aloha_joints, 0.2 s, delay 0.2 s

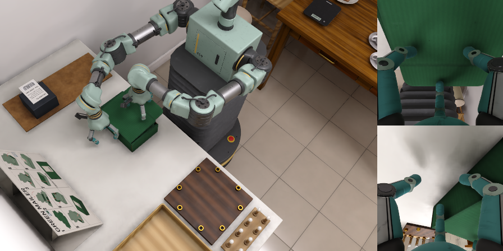R joints 81 15 -72 53 122 -112 -106, 630 -100 46, -6 21 -98, -100 2 6, 76, tips 0 -46 147, 41 23 146, -39 23 147. L joints 99 3 -94 90 -112 104 -6, 448 -73 109, -3 -1 -100, 50 -86 0, 92, tips 0 54 147, 47 -27 146, -46 -28 147. Torso joints 261. Base. Camera 1044 561 1489, -43 -26 -86, -68 73 11
[1.726, 0.051, -1.643, 1.573, -1.961, 1.809, -0.100, 0.64, 0.000, 0.054, 0.147, 0.047, -0.027, 0.146, -0.046, -0.028, 0.147, 1.406, 0.270, -1.256, 0.933, 2.127, -1.963, -1.842, 0.54, 0.000, -0.046, 0.147, 0.041, 0.023, 0.146, -0.039, 0.023, 0.147, 0.261, 0.000, 0.000, 0.000]

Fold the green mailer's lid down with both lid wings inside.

[1.712, 0.042, -1.668, 1.646, -2.030, 1.768, -0.031, 0.65, 0.000, 0.053, 0.147, 0.047, -0.027, 0.147, -0.048, -0.027, 0.147, 1.406, 0.270, -1.256, 0.932, 2.127, -1.963, -1.842, 0.54, 0.000, -0.046, 0.147, 0.041, 0.023, 0.146, -0.039, 0.022, 0.147, 0.261, 0.000, 0.000, 0.000]
